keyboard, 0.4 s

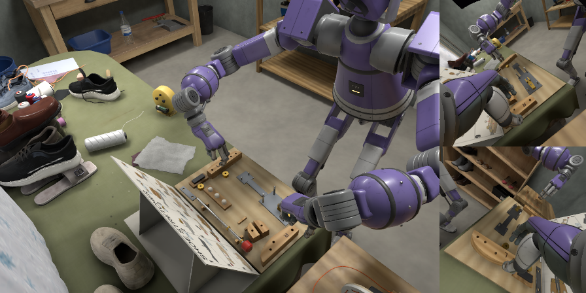R -70 777 785, 1 100 0, 68 -1 -74, 48, tips 15 15 124, 24 78 125, 6 78 125, -10 40 66. L 146 721 468, 0 100 1, 53 1 -85, 48, tips 15 -15 124, 24 -78 126, 6 -78 125, -10 -40 66. Base. Camera 1595, -5 68 73, 100 8 0

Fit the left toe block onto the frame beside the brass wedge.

R> f2 x2 thumb 0 2 0 index 0 -2 0 middle 0 -2 0 L> f2
